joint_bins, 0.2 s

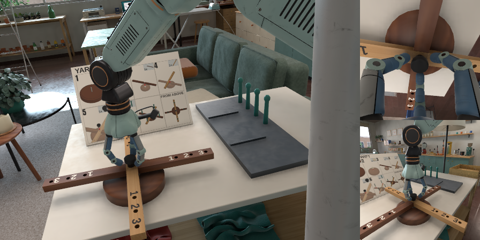R joints -42 47 79 -8 49 -111, 421 405 97, 0 0 -100, -93 37 0, 42, tips 0 -29 146, 26 15 147, -25 14 146. Torso joints 268. Base. Camera -224 371 531, 87 -16 -47, -23 -97 -9

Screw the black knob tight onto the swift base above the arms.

128 128 128 128 128 42 64 128 132 128 125 125 129 131 126 128 128 128 128 128
